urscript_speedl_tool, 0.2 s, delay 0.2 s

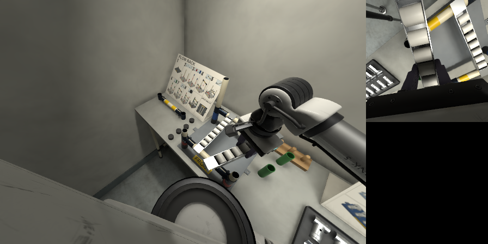R 208 378 194, 4 100 2, -38 0 93, 36. Base. Camera 620, 0 77 64, 100 0 0

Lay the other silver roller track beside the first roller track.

speedl(in_tool([-0.006, 0.187, 0.007, -0.03, -0.05, -0.37]), a=5)
rq_move(201)
set_base([0.000, 0.000, 0.00])
